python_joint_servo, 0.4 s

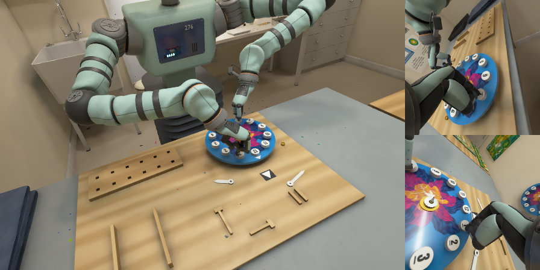R joints 72 40 -61 98 78 -68 40, 536 -12 58, 0 0 -100, 64 77 0, 0, tips 18 37 68, 15 38 104, 5 36 63. L joints 97 64 -103 136 51 -50 82, 389 80 57, 0 0 -100, -65 76 0, 0, tips 18 -37 68, 15 -38 104, 5 -37 63. Torso joints 200. Base. Camera 914 -239 480, -74 25 -62, 40 91 -10
right.servo_j([1.252, 0.705, -1.058, 1.708, 1.365, -1.195, 0.700])
right.gripper.move(0.000)
right.move_thumb(0.018, 0.037, 0.068)
right.move_index(0.015, 0.038, 0.104)
right.move_middle(0.005, 0.036, 0.063)
left.servo_j([1.686, 1.113, -1.793, 2.377, 0.884, -0.874, 1.426])
left.gripper.move(0.000)
left.move_thumb(0.018, -0.037, 0.068)
left.move_index(0.015, -0.038, 0.104)
left.move_middle(0.005, -0.037, 0.063)
torso.move(0.200)
base.move(0.000, 0.000, 0.000)

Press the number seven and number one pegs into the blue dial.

right.servo_j([1.267, 0.711, -1.055, 1.718, 1.381, -1.209, 0.711])
right.move_index(0.014, 0.041, 0.105)
right.move_middle(0.005, 0.037, 0.063)
left.servo_j([1.691, 1.112, -1.794, 2.378, 0.892, -0.876, 1.425])
left.move_thumb(0.019, -0.038, 0.068)
left.move_index(0.014, -0.042, 0.105)
